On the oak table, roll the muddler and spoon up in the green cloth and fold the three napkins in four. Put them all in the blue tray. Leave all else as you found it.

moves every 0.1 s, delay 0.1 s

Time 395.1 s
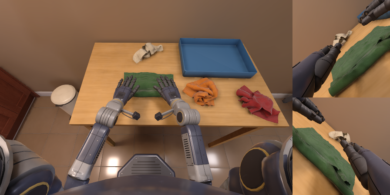C560 R523654338489592539476460589030t557603574i527643597m504653602r482645597l460623585e543628221 L478654339510592539478540411029t555396574i527357597m504347602r483358602l460378586e438629225 E500560

R494518491503500501500t500501500 L502518492503501500500l500500499
R497516493502500501500t501500500 L502515494502501500500
R498515496t501500500 L501514496
R499514497501500500500 L501514497501500500500
R499513497 L501513497
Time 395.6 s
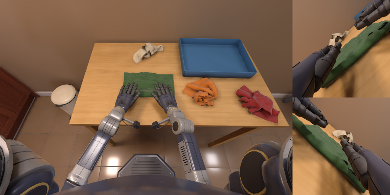C560 R521664335489590543477456587029t557604574i527643597m504653602r482645597l460623585e543625215 L479663336511590543476544414029t555396574i527357597m504347602r483358602l460378585e435627220 E500560

R499513497t499500500 L501512497l500500501
R499512498501500500500 L501511498
R499511498 L501511498501500499500
R499510498 L501510498
R499509498 L500508498
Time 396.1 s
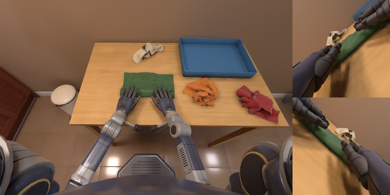C560 R520670334489589544477455586029t555604574i527643597m504653602r482645597l460623585e545625214 L479670335512589544477546414029t555396574i527357597m504347602r483358602l460377586e436627219 E500560

R499507498 L501505498l500500499
R500504499 L500503499
R500502499 L500502499
hold
hold
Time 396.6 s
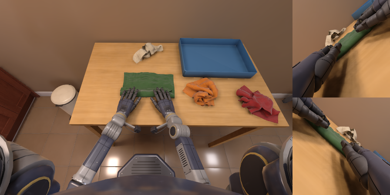C560 R520673334489589544477455586029t555604574i527643597m504653602r482645597l460623585e546625215 L479673335512589544477546414029t555396574i527357597m504347602r483358602l460378585e437627219 E500560

R500499499 Ll500500501
hold
L500500499
R500501500 L500501500
L500502500
R500501501 L500501501l500500499
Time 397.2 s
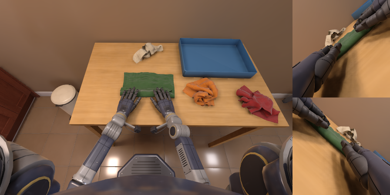C560 R520674334489589544477455586029t555604574i527643597m504653602r482645597l460623585e546625215 L479673335512589544477546414029t555396574i527357597m504347602r483358602l461378586e437627219 E500560

R500501502 L500501501
R500500503 L500500502
R501500504 L500500504
R501500506 L500500507
R500500508 L501500509l500500501
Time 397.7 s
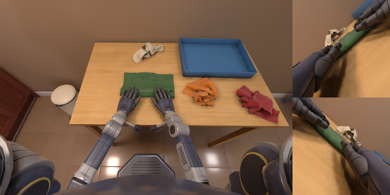C560 R520674336489589544477455586029t555604574i527643597m504653602r482645597l460623585e546626217 L479674337512589544477546414029t555396574i527357597m504347602r483358601l460378585e438627221 E500560

R500500510 L500500510
R500499511 L500500511
R500499512 L500499512
R500500512 L500499512
R500499512 L500500512l500500499
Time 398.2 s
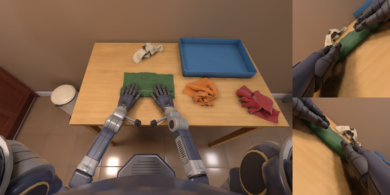C560 R520674343489589544477455586029t555604574i527643597m504653602r482645597l460623585e546628222 L480674343512589544477546414029t555396574i527357597m504347602r483358601l461378586e438629226 E500560

R500499511 L500500511
R500499510 L500499510
R500500509 L500499509
R500500508 L500499508
R500499506 L500499506
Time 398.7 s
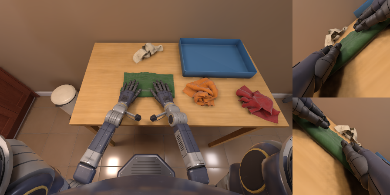C560 R520674349489589544477455586029t555604574i527643597m504653602r482645597l460623585e548630228 L479674349512589544477546414029t555396574i527357597m504347602r483358601l460378585e440631232 E500560

R500499504 L500499503l500500501
L500499501
L500499500
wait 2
Ll500500499
R500499499
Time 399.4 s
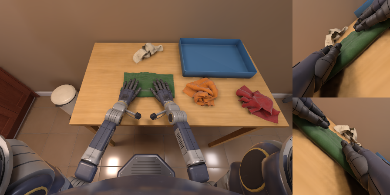C560 R520674351489589544477455586029t555604574i527643597m504653602r482645597l460623585e549631231 L479674351512589544477546414029t555396574i527357597m504347602r483358601l461378586e441631233 E500560

R500498497501500500500 L500498497501500500500
R500497495 L500497494
R500496493501500501500 L500497493501500500500
R500497491501500501500 L500499491501500500500
R500499490502500500500 L500499490502500500500l500500501
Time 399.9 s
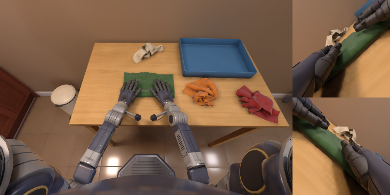C560 R520673348488588545478453586029t555604574i527643597m504653602r482645597l460623585e548630229 L479673349512588545477547415029t555396574i527357597m504347602r483358601l460377585e440631232 E500560

R500500487 L500500487
R500500485501500500500 L500500485501500499500
R501500484502500501500 L500501483501500499500
R501501483 L500500483
R500501484 L501501485501500500500l500500499
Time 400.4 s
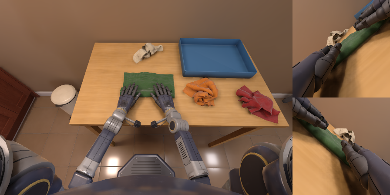C560 R520673341487587548478450584029t555604574i527643597m504653602r482645597l460623585e548628221 L479673342513587547477549416029t555396574i527357597m504347602r483358601l460377586e439629225 E500560

R500501488501500500500 L501501488501500500500
R501501492 L500501491
R500502494 L500502494
R500503497 L501502497
R500504498 L500503499
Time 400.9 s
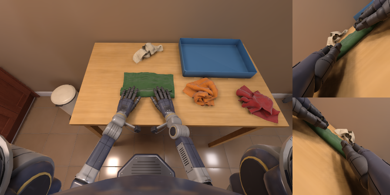C560 R520674336487586549478450583029t555604574i527643597m504653602r482645597l460623585e550626216 L479674337513587548477550416029t555396574i527357597m504347602r483358601l460377585e440627219 E500560

R500504499 L500504499l500500501
R500504499 L500504499r500501500
R500503499 L500505498500500500500r500500499l500500501
R500503499 L500505498r499497495
hold
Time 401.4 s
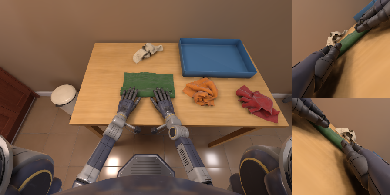C560 R520676336487586549478450583029t555604574i527644597m504653602r482645597l460623585e551627217 L479675337513586550477551417029t555396574i527357597m504347602r483357601l460377585e441627219 E500560

R500501500 Lr499497495
L500504499r500499497l500501501
Lr500500497l500502502
Ri499498502 Lr500500496l500502502
R500500500 L500502500r500499496l500503503
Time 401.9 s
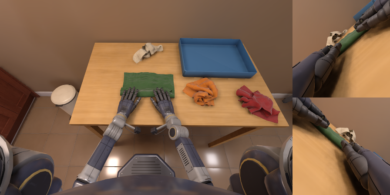C560 R520677336487586549478449583030t555604574i527645596m504653602r482645597l460623585e551627217 L479676337513586549477551417029t555396574i527357597m504347602r483356598l460375583e442627219 E500560

R500500502 L500502501r500499500l500504504
R501501504i500498502 L500502503r500500502
R501501506i500498502 L500502506r500502504l500504504
R500500508i500498503 L501502508r500501501l501504505
R500500510i499497503 L501502509
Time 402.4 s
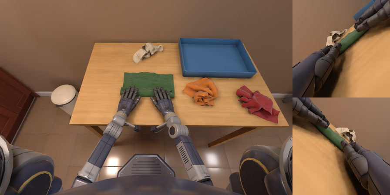C560 R520677339487586549478449583029t555604574i527644596m504653602r482645597l460623585e551627219 L479676339513586549477551417029t555396574i527357597m504347602r482356598l460377584e441628221 E500560

R501501510 L500501510l501504504
R500500511 L500501510l501503504
R500500512i500498502 L500501511l501502503
R500500512i500500501 L500501511l501503503
R500499511 L500501511l501502502
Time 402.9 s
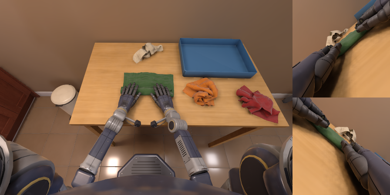C560 R520677345487586549478450584028t555604574i526641599m504653602r482645597l460623585e550629224 L479676345513586549477550417029t555396574i527357597m504347602r482355597l460378586e440630227 E500560

R500499511i500502499 L500500511l500501501
R500499510i500501498 L500500511l500499499
R500499509 L501500510
R500500508t499500500i500502498 L501499508l499499499
R501501507i501501498 L500499507
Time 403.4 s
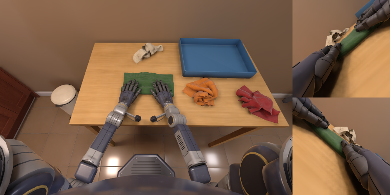C560 R520677351487586549478450583029t556604574i526642599m504653602r482645597l460623585e550631230 L479676352513586549477550417029t555396574i527357597m504347602r482355597l461379587e441631233 E500560

R500501505t499500501i501503496 L500500505l499499499
R500501503 L500500504l500499499
R501501502i501502497
Rt499500502i501502496 L500500500
Rt500499502i500502498 Lt500500501
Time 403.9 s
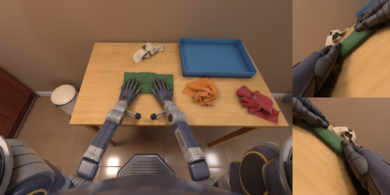C560 R519677354487586549478449583028t555604573i527643598m504653602r482645597l460623585e551631233 L480676354513586549478550417029t555396574i527357597m504347602r482355597l460377585e442631235 E500560

Ri500501498
Rt501499502i500502498
Rt500499502 Lt500501501
Ri499500500 L500500500
R501501501t501499501i500499501 L500500502t500501501
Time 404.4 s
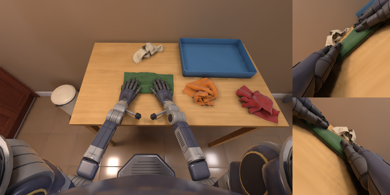C560 R519677354487586549478449583030t556604574i527645596m504653602r482645597l460623585e551631234 L480676354513586549478550417029t555396574i527357597m504347602r482355597l460377585e442631235 E500560

R501500503t501499501 L500499504
R501500505 L500499506t499500501
R501501507 L500500508t501500501
R501501509 L500500509t499500501
R501500510 L499500510
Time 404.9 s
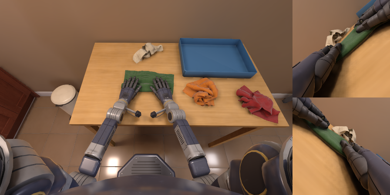C560 R520677357487586549478449583030t557603575i527644597m504653602r482645597l460623585e552632236 L479676357513586549478550417030t556396575i527357597m504347602r482355597l460377585e444632238 E500560

R501500511 L500500511t500501500
R501501511 L500501511t500500501
R501501511t499500500 L499500512
R501500511 L499500512t501500500
R501500511t498500500 L500500511t499499500e512500510
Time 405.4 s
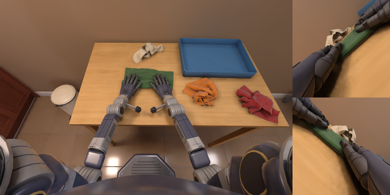C560 R520677363487586549478450583030t557603574i527644597m504653602r482645597l460623585e554632243 L479676364513586549478550417030t556397575i527357597m504347602r482355597l460377585e448632243 E500560

R501500511 L500501511
R501500510 L501501510
R501500509t497501501 L499500509t497499501
R501500507t498501501 L499500507t495499501
R501500506 L499500506
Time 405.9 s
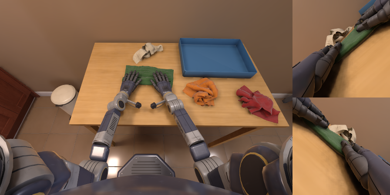C560 R520677369487586549478450583029t555604574i527644597m504653602r482645597l460623585e556632249 L479676369513586549477550417029t556396574i527357597m504347602r482355597l460377585e453632248 E500560

R500500504t499500501 L499500504t500501501
R500500502 L500500502t501501501
Rt500499501 L500500501
Lt500500501
Lt500500501
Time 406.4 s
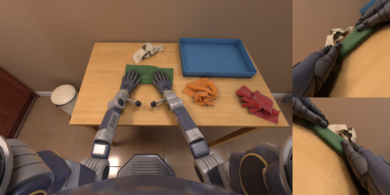C560 R520677371487586549478450583029t555604575i527644597m504653602r482645597l460623585e557632252 L479676371513586549477550417029t555396574i527357597m504347602r482355597l460377585e454632250 E500560

Lt500500501
Lt502501500
hold
Lt500500501
Rt501500500
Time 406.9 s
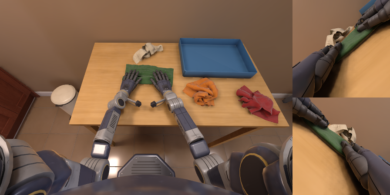C560 R520677371487586549478450584030t555604575i527644597m504653602r482645597l460623585e557632252 L479676371513586549478550417030t556396574i527357597m504347602r482355597l460377585e454632250 E500560

hold
R500498500t500501499 L500498499t501500500
R500495500499500500500 L500496499499500500500t501500500
R500492499498500499500t500500499e505500502 L500493499
R501489498498500499500t499500500 L501490499498500501500t499499500
R501487499498500500500t500500501 L500488499497500501500
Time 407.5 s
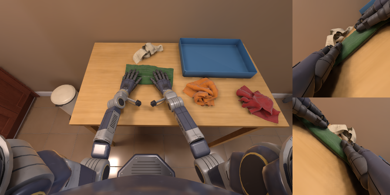C560 R520675371488587547477451584029t556604574i527644597m504653602r482645597l460623585e557632252 L480675371513587548477549416030t557397575i527357597m504347602r482355597l460377585e454632249 E500560

R499487498497500500500 L500487498497500500500
R500486496496500499500 L499487497497500501500
R501485494496500498500t501500500 L500485495496500502500
R502483491494500498500t500500499 L499482492494500502500
R503480488492500498500 L498480490492500502500
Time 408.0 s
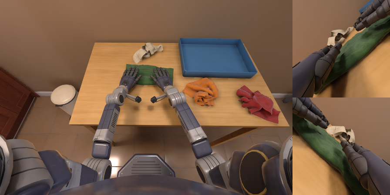C560 R520668369489590542477457587029t556604575i527644597m504653602r482645597l460623585e558632251 L479668370511590542476543413029t556396575i527357597m504347602r482355597l460377585e456632249 E500560

R503478485492500498500t497501500 L497479488491500502500
R504479483492500498500t494502500 L498479487491500502500
R504481483492500498500t498501500 L497480487492500502500
R503482485492500498500t502499500 L497482488493500502500
R502486489494500498500t503499500 L498486490494500502500
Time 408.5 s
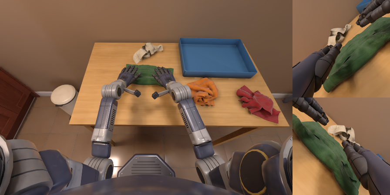C560 R522657361493596527475472593028t552605574i527644597m504653602r482645597l460623585e558632250 L478657363507596527475528407029t556396575i527357597m504347602r482355597l460377585e457631250 E500560

R501491492496500498500 L499491493496500501500
R501495495497500499500 L499495496498500500500
hold
L500499499
hold
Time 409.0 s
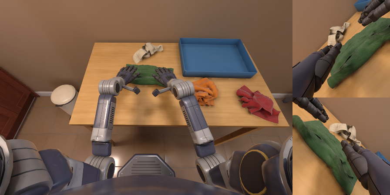C560 R523653357495598520475479595029t555604574i527644597m504653602r482645597l460623585e558632252 L477653360506598521475521406029t556396575i527357597m504347602r482355597l460377585e459631251 E500560

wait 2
R501497501497500499500 L500498501497500501500
R502495504494501498500 L500495503493499502500
R503495506491502498500 L500494504490498503500
R504494507489502498500 L500494505489498503500e524489525
R505493507487502497500 L500493505488498503500
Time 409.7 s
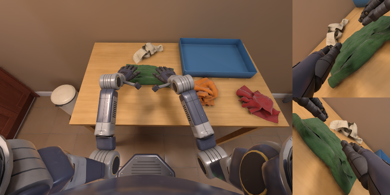C560 R524652358497599512476488596029t555604574i527644597m504653602r482645597l460623585e561630260 L477652361503599511476512404029t556396575i527357597m504347602r482355597l460377585e464629258 E500560

R505493507486502496500 L501493505487498503500
R505494508487503497500 L499494505486497503500
R504494508487503497500 L499494505486498503500
R504494507487502497500 L500494505488498503500
R504495506489502498500 L500495504489498502500
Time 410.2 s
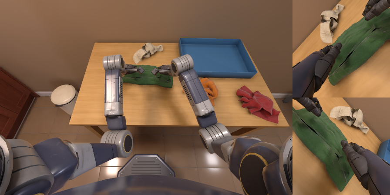C560 R527649362503599486481515597029t555604574i527644597m504653602r482645597l460623585e564623279 L476649363497599485480485403029t556396575i527357597m504347602r482355597l460377585e475621273 E500560

R503496504491501499500 L499496502491499502500
R502497502493501499500 L499497502493499502500
R501499501496501499500 L500500501496499501500
R500502500498500499500 L500502499498500500500
R499507499 L499506498499500500500
